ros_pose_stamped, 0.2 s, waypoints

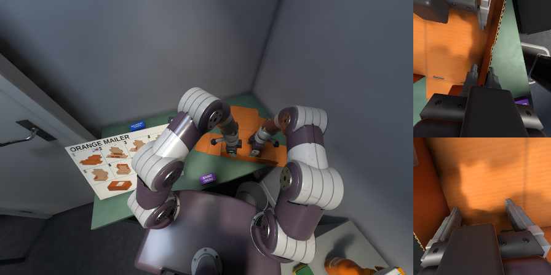R 481 -158 797, 0 18 -98, 100 1 0, 93. L 409 -57 851, 7 -23 -97, -100 -1 -7, 22. Base. Head 12 54. Camera 10 15 1518, 57 12 -81, 20 -98 0
right_pose: {position: {x: 0.4806, y: -0.1576, z: 0.7969}, orientation: {x: -0.700, y: -0.709, z: -0.063, w: 0.063}}
right_gripper: {position: 0.0934}
left_pose: {position: {x: 0.4088, y: -0.0568, z: 0.8511}, orientation: {x: 0.703, y: -0.701, z: 0.106, w: 0.058}}
left_gripper: {position: 0.0221}
base: {forward: 0.0000, left: 0.0000, turn_left: 0.000}
head: {pan: 0.202, tilt: 0.949}

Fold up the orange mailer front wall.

right_pose: {position: {x: 0.4768, y: -0.1565, z: 0.7837}, orientation: {x: -0.694, y: -0.714, z: -0.059, w: 0.072}}
right_gripper: {position: 0.0940}
left_pose: {position: {x: 0.4071, y: -0.0578, z: 0.8493}, orientation: {x: 0.704, y: -0.701, z: 0.100, w: 0.062}}
left_gripper: {position: 0.0130}
base: {forward: 0.0001, left: 0.0001, turn_left: 0.000}
